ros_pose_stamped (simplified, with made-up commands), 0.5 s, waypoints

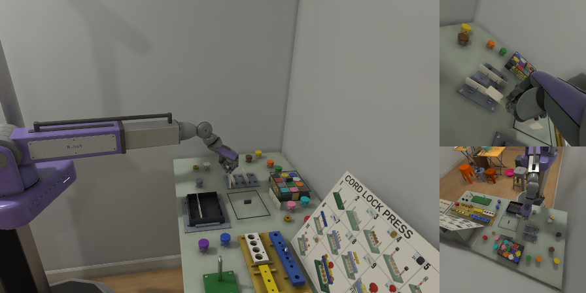R 724 374 900, 0 0 -100, 97 24 1, 0, tips 15 42 121, 23 54 121, 6 53 122, -8 28 69, -16 30 59. Base. Camera 823 -731 1539, -11 90 -43, 99 13 1
pose: {position: {x: 0.7236, y: 0.3741, z: 0.8997}, orientation: {x: 0.617, y: 0.787, z: 0.002, w: 0.001}}
gripper: {position: 0.0000}
thumb: {thumb_x: 0.0153, thumb_y: 0.0416, thumb_z: 0.1212}
index: {index_x: 0.0234, index_y: 0.0541, index_z: 0.1208}
middle: {middle_x: 0.0063, middle_y: 0.0534, middle_z: 0.1221}
ring: {ring_x: -0.0084, ring_y: 0.0283, ring_z: 0.0691}
little: {little_x: -0.0165, little_y: 0.0298, little_z: 0.0594}
base: {forward: 0.0000, left: 0.0000, turn_left: 0.000}

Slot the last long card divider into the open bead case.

pose: {position: {x: 0.6762, y: 0.2620, z: 0.8944}, orientation: {x: 0.595, y: 0.804, z: -0.001, w: 0.001}}
thumb: {thumb_x: 0.0170, thumb_y: 0.0569, thumb_z: 0.1140}
index: {index_x: 0.0217, index_y: 0.0463, index_z: 0.1180}
middle: {middle_x: 0.0060, middle_y: 0.0458, middle_z: 0.1181}
ring: {ring_x: -0.0084, ring_y: 0.0278, ring_z: 0.0651}
little: {little_x: -0.0166, little_y: 0.0311, little_z: 0.0570}
